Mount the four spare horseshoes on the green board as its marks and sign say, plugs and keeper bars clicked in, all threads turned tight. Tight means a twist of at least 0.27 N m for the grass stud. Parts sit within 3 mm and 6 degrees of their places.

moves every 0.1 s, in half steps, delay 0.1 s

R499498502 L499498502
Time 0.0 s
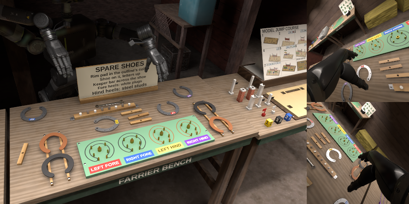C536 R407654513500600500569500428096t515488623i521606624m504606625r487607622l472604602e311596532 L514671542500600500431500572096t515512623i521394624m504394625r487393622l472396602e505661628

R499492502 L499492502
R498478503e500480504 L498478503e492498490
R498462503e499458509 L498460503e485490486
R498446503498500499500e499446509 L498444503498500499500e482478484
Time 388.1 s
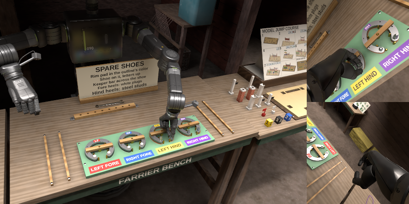C536 R401657433501600500570500429010t517529606i517565608m507543574r490540566l478539559e328631500 L540718480510593464526463411004t517464624i524443626m505446625r490457556l478458551e531652548

L500500502500496500500t499489496i499507497m500503498
L500498502500494500500t500496499i500502499m500501499
L500496502500488500500t500501500i500499500m500499500
L500492502498474500500t500501500i499498500m500498500
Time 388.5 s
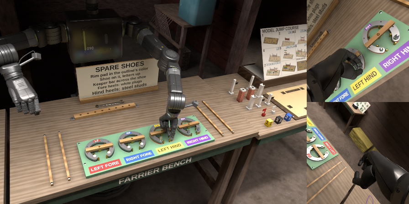C536 R401657433501600500570500429010t517529606i517565608m507543574r490540566l478539559e328631500 L540718480511593465528463411005t517464624i525443626m505445625r490457556l478458551e531652548

L496494499498438500500t500502500i499498500m500498500
L494496499498402500500t500502500i499498500m500498500
L493498496500380500500t500505500i500494500m500495500r500501501l500501501
L497498495500376500500t499504500i500494499m500494500r500500503l500500503
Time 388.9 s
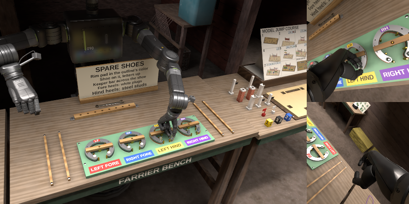C536 R401657433501600500570500429010t517529606i517565608m507543574r490540566l478539559e328631500 L539717479527593474566462435011t516467625i524440626m505442625r490457556l478458551e531653548

L499496494500376500500t499502500i500497499m501495500r500501504l500501504e511502513
L501498496500376500500r500503505l501502506
L503498497500376500500i500501500r500502506
L505498497498376500500i500501500l500500502
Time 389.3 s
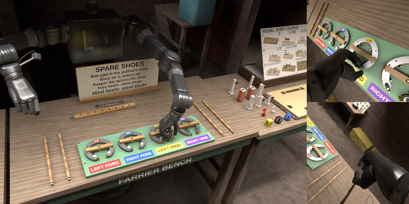C536 R401657433501600500570500428010t517529606i517565608m507543574r490540566l478539559e328631500 L539717479538593504592462508019t516470625i524435625m506437625r490459561l478460557e532654550

L505496495498378500500i500501500r500500502l500500502
L505498497498376500500r500500502
L507498497500374500500e526504531
L508498500500376500500l501501501
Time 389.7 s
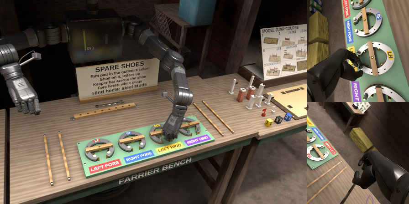C536 R401657433501600500570500429010t517529606i517565608m507543574r490540566l478539559e328631500 L540717479523593531554462575018t516470625i524436625m506436625r490460565l478460559e538657556

L508498502498376500500
L507498504498376500500
L509498504498376501500
L507498506500376502500e501502504
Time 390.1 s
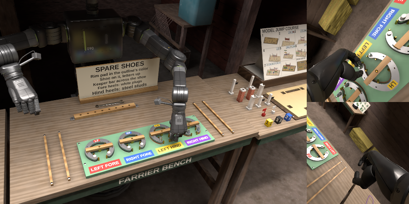C536 R401657433501600500570500429010t517529606i517565608m507543574r490540566l478539559e328631500 L540717479492593537479462590018t515470625i524437625m506436625r490460566l479461560e542658561

L506500508500376500500e497502497
L506498510500376500500e492504492
L504498509500376500500e485508486
L502496509500376500500e480508481
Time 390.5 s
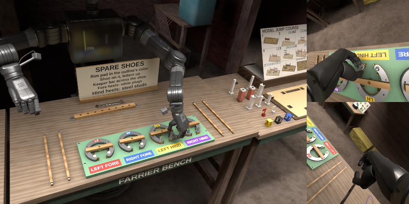C536 R401657433501600500570500429010t517529606i517565608m507543574r490540566l478539559e328631500 L541717479467593517418463544018t515470625i524437625m506436625r490460566l479461560e542659562

L500500510500376500500e475510476
L498498510500376500500
L498498510500376500500
L496498509500374500500
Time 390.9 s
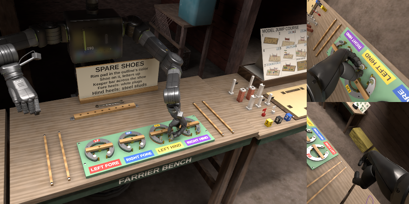C536 R401657433501600500570500429010t517529606i517565608m507543574r490540566l478539559e328630500 L540717480465593486414462467018t515470625i524437625m506436625r490460566l479461560e538661558

L496502509500376500500
L492504506500384500500e466504471
L495504505500424500500
hold
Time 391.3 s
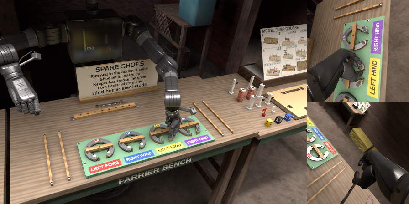C536 R401657433501600500570500429010t517529606i517565608m507543574r490540566l478539559e328630500 L540718480486593465465462414018t515470625i524437625m506436625r490460566l479461560e531663553

L501498504500494500500
hold
L501498502
hold
hold
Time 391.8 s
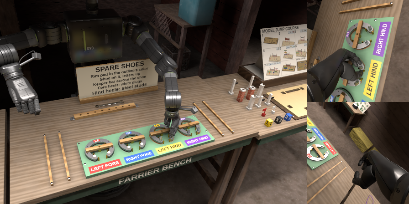C536 R401657433501600500570500429010t517529606i517565608m507543574r490540566l478539559e328630500 L540718480488593465471463412018t515470625i524437625m506436625r490460566l479461560e530663552

L501498502t500495500i500505500m500504500
hold
L503500503500502500500t499495500i500505500m500504500
L503500503500504500500t499495500i500505500m500504500
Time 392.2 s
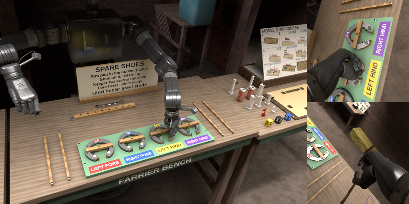C536 R401657433501600500570500428010t517529606i517565608m507543574r490540566l478539559e328630500 L540718480488593465470463412011t515466625i524440625m506440625r490460566l479461560e530663551

L501498502500506500500t500500499i500501500m500504501
L501498502500510500500t500500499m500504500
L501498502500518500500t501494498i499503499m500501499
L502498500498532501500t501488497i499506498m500502498r500500498l500500498
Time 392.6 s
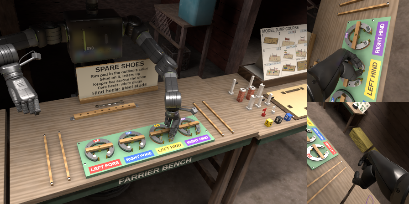C536 R401657433501600500570500429010t517529606i517565608m507543574r490540566l478539559e328630500 L540718480486593466465463414009t515467624i524442626m506443626r490460566l479461560e530663552

L504498499498564501500t501486497i499507498m500504498r500500497l501500497
L506498499500598500500t501488497m500505498r500500497
L509500498500618500500i498507498r500500497l501500497e533490526
L507500496500622500500r500500497e533486526
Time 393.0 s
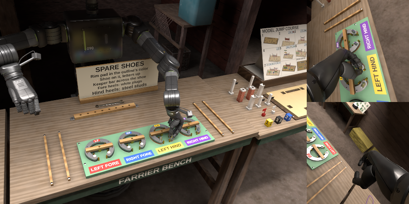C536 R401657433501600500570500429010t517529606i517565608m507543574r490540566l478539559e328630500 L540718480471593477428463441007t515464625i524443626m506442625r490460563l479461557e533663554

L505500495498624500500t500486495i498507497m499506497r500500497l500500498
L503498495498622500500t501484495i498508497r500500497l500500498
L501498494500622500500t501484494l500499498
L499498496500622500500r500499497l500499498
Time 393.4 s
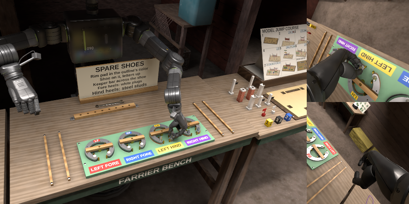C536 R401657433501600500570500429010t517529606i517565608m507543574r490540566l478539559e328631500 L540718479463593506409462515006t515464625i524443625m506443625r490460559l479461554e539661560

L497498495500622500500l500499498e514488511
L497498495498622501500t501484495
L497498497500622502500
L494498499500622502500r499499499l500499499
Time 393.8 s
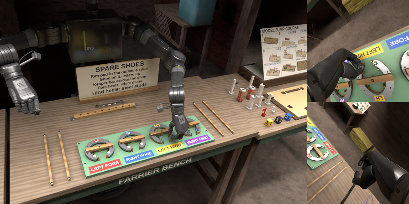C536 R401657433501600500570500429010t517529606i517565608m507543574r490540566l478539559e328631500 L540718479480593532451462578005t516464625i524443625m505444625r490459557l479460552e542659562

L494500499498624500500
L494500501498624501500
L493498503500622502500r500498499e481490475
L493498504500622500500
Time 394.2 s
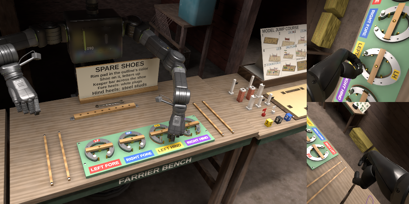C536 R401657433501600500570500429010t517529606i517565608m507543574r490540566l478539559e328631500 L540718479511593536527463589004t517463625i524443625m505445624r490458556l478459551e540658560

L494500507500622500500
L496500509500624500500
L496500509500622502500
L497500512502622500500
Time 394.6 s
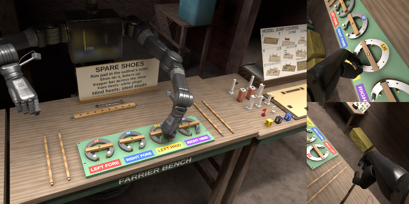C536 R401657433501600500570500429010t517529606i517565608m507543574r490540566l478539559e328631500 L540718479535593515584462539004t517463625i524442626m505445624r490457556l478459551e536657554

L499500512502624500500
L501500513502624500500t498485495i498509497m501503499e475482474
L503500513502624500500
L504500511500622500500
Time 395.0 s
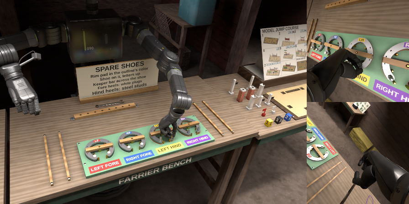C536 R401657433501600500570500429010t517529606i517565608m507543574r490540566l478539559e328631500 L539718479534593484585462462004t517463625i524442626m506444624r490457556l478459551e531654549

L506500512500622500500
L508500510500616500500
L506500508502576499500
L503500505502532499500
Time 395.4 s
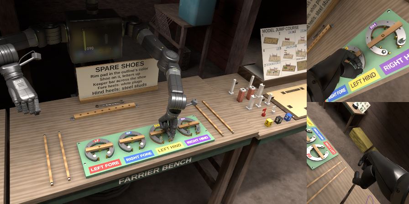C536 R401657433501600500570500428010t517529606i517565608m507543574r490540566l478539559e328630500 L540718480512593464532462413004t517463625i524442626m506444624r490457556l478459551e531653548

hold
hold
L501500502500498500500t498489496i499507498m500502499
L501498502500494500500t499496499i500502500m500501500
L500496502500486500500t500501500i500499500m500499500
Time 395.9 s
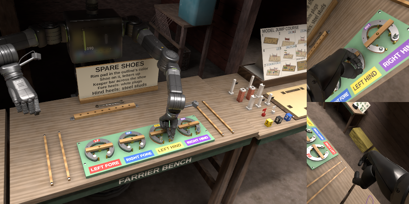C536 R401657433501600500570500428010t517529606i517565608m507543574r490540566l478539559e328630500 L540718480510593464526463411004t517463625i524442626m506444624r490457556l478459551e531653548

L500492502498472500500t500501500i499499500m500499500
L496492501498438500500t500502500i499498500m500498500e499496496
L494494499498402500500t500502500i499498500m500498500e497498493
L493496494500380500500t500506499i500495499m500494499r500501501l500501501
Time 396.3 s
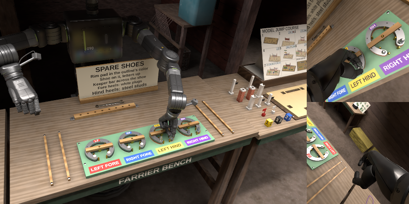C536 R401657433501600500570500429010t517529606i517565608m507543574r490540566l478539559e328630500 L540718480518593467544463419009t517465625i524440626m506442625r490457556l478459551e531653548

L495498495500378500500t499505500m500495500r500501502l501502503
L497498495500376500500i500498499r500502506l501502505
L503498497500376500500t498501500r500501504
L503498497498376501500i500501500r500501507e529510527
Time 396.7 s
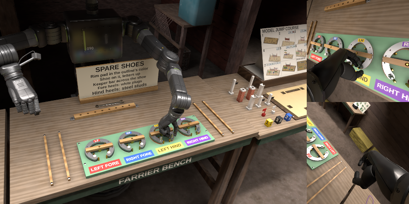C536 R401657433501600500570500429010t517529606i517565608m507543574r490540566l478539559e328631500 L539717479537593492590462478019t516470625i524436625m506437625r490458559l479461554e531654549

L505498497498376500500l500500502
L505498495500376500500r500501503
L505498495500376500500r500500502l500500502
L507498497500376500500r500500501
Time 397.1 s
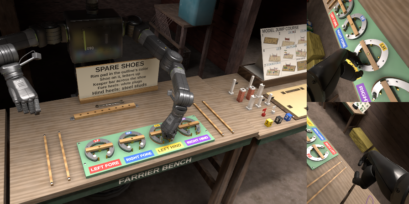C536 R401657433501600500570500429010t517529606i517565608m507543574r490540566l478539559e328630500 L540717479531593522575462554018t515470625i524436625m506437625r490460565l478461557e537656554

L508498500498374500500l501500502e526504531
L508498502498376501500e523500526
L507498504498376500500l500500501
L507498506500374500500
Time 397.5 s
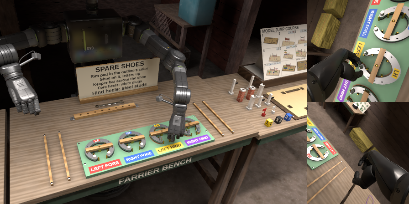C536 R401657433501600500570500429010t517529606i517565608m507543574r490540566l478539559e328630500 L540717479504593537509462592018t515470625i524437625m506437625r490460566l479461559e541657560

L507498506500376500500
L509498506500374502500
L506498508500376500500
L504498511500376500500e489504487
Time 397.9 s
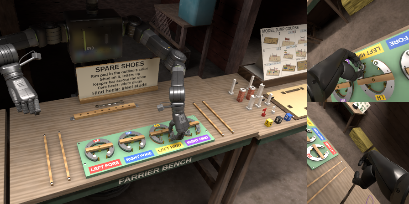C536 R401657433501600500570500429010t517529606i517565608m507543574r490540566l478539559e328630500 L541717479474593527436462567018t515470625i524437625m506437625r490460566l478461560e542659562

L500498510500376500500e484504482
L500498510500376500500e477506476
L498500510500374500500e469510472
L498498510500374500500
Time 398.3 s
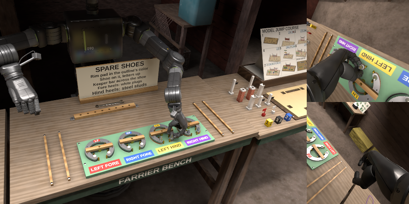C536 R401657433501600500570500429010t517529606i517565608m507543574r490540566l478539559e328631500 L540717479462593498407462496018t515470625i524437625m506437625r490460566l478461560e539660559

L496498509500376500500
L494502509500376500500
L494506507500384500500
L497506505502424500500
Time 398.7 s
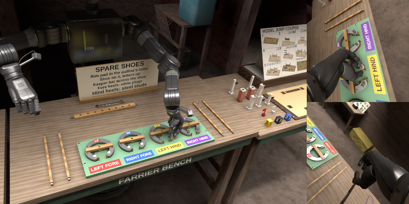C536 R401657433501600500570500429010t517529606i517565608m507543574r490540566l478539559e328630500 L540717480477593470443462427018t515470625i524437625m506437625r490460566l478461560e533663554

hold
hold
hold
L501496504498500500500t500494500i500505500m501504500
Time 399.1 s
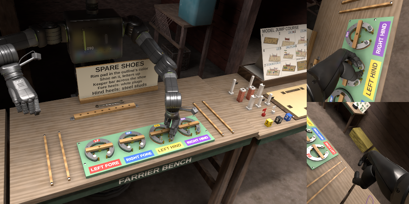C536 R401657433501600500570500429010t517529606i517565608m507543574r490540566l478539559e328630500 L540718480488593465471463412018t515470625i524437625m506437625r490460566l478461560e529663551

hold
L501498504498502500500t500494500i500505500m500504500
L501498502500504500500t500499500i500505500m500504500
L501498502500506500500i500501500m500504501
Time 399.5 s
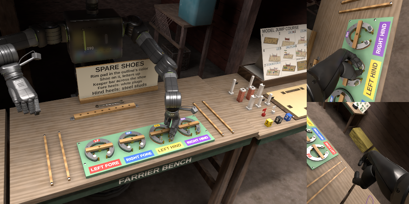C536 R401657433501600500570500429010t517529606i517565608m507543574r490540566l478539559e328630500 L540718480488593464470462412009t515466625i524441626m506441625r490460566l478461560e530664552

L501498502500510502500m500505500
L501500502498518501500t500495499i499503499m500501499e511494505
L504500501498532500500t501490497i499506499m499502498r500500498l501500499
L506498499500564500500t501487496i499507498m499503498r500500497l501500497
